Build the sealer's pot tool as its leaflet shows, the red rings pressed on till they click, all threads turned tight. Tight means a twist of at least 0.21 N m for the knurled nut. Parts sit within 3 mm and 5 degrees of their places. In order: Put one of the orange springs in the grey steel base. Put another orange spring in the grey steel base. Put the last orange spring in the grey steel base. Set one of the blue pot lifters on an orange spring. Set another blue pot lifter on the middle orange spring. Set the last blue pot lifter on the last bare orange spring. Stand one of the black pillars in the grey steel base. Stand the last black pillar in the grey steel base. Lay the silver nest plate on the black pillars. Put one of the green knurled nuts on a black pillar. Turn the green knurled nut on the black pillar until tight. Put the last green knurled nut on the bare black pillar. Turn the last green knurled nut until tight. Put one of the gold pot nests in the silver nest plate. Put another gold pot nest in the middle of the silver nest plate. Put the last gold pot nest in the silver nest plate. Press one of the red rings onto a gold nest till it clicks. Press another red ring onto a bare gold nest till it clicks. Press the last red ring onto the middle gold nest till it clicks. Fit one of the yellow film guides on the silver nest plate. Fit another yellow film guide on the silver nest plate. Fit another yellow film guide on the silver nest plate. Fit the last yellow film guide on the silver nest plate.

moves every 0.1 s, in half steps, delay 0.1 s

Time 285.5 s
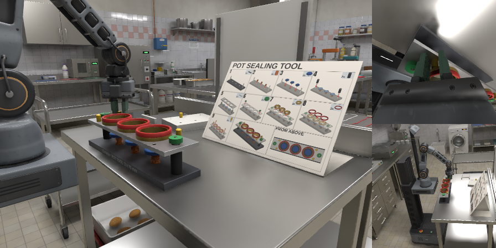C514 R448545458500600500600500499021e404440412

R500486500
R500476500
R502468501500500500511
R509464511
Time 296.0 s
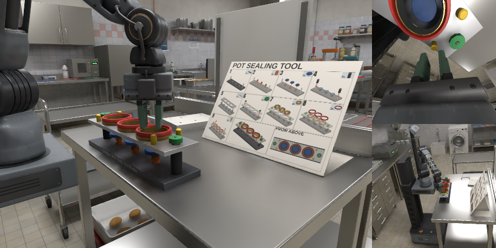C514 R486534384500600500600500499025e414442398

R473416479
R476422479
R480438483
R486456488
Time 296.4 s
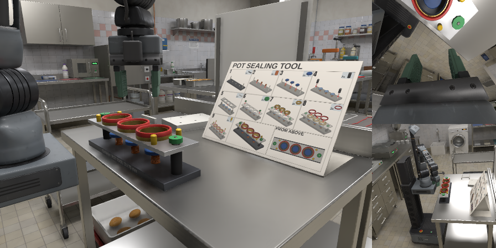C514 R480515379501600500600499499060e401440401

R492476493
R497490497
hold
hold
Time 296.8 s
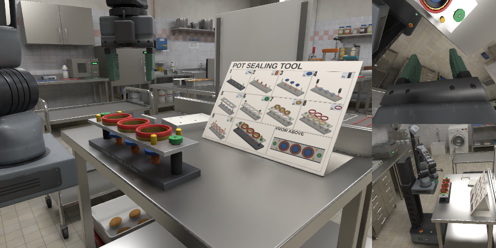C514 R479510378500600500600500499060e400439401

R500500500
hold
hold
hold
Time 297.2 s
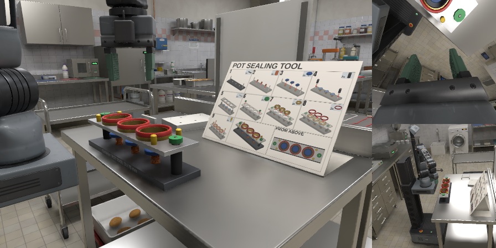C514 R479510378500600500600500499060e400439401

hold
hold
hold
hold
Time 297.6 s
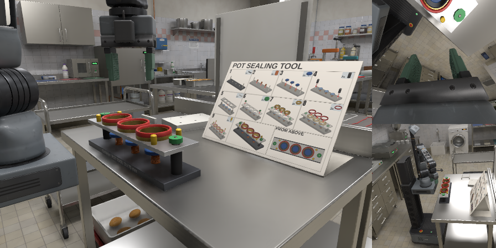C514 R479510378500600500600500499060e400439401

done
